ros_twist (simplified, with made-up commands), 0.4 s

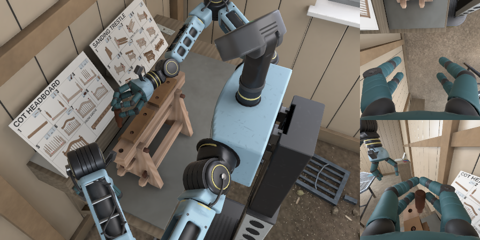R 429 100 447, 34 94 -9, 94 -34 -5, 0, tips 19 -8 130, 19 5 131, -19 18 131, -19 -18 131. L 334 360 394, 10 -1 -99, -99 3 -10, 72, tips 19 44 131, 19 -44 131, -19 -44 131, -19 44 131. Base. Camera -14 578 1201, 26 -55 -80, -91 -42 0

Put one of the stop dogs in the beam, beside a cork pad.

right_twist: {linear: {x: -0.049, y: 0.102, z: -0.077}, angular: {x: -0.16, y: -0.02, z: 0.10}}
right_gripper: {position: 0.000}
right_thumb: {thumb_x: 0.000, thumb_y: 0.000, thumb_z: 0.000}
right_index: {index_x: 0.000, index_y: 0.000, index_z: 0.000}
right_middle: {middle_x: 0.000, middle_y: 0.000, middle_z: 0.000}
right_ring: {ring_x: 0.000, ring_y: 0.000, ring_z: 0.000}
left_twist: {linear: {x: 0.000, y: 0.002, z: -0.001}, angular: {x: 0.00, y: 0.00, z: 0.00}}
left_gripper: {position: 0.073}
left_thumb: {thumb_x: 0.000, thumb_y: 0.000, thumb_z: 0.000}
left_index: {index_x: 0.000, index_y: 0.000, index_z: 0.000}
left_middle: {middle_x: 0.000, middle_y: 0.000, middle_z: 0.000}
left_ring: {ring_x: 0.000, ring_y: 0.000, ring_z: 0.000}
cmd_vel: {linear: {x: 0.000, y: 0.000}, angular: {z: 0.000}}
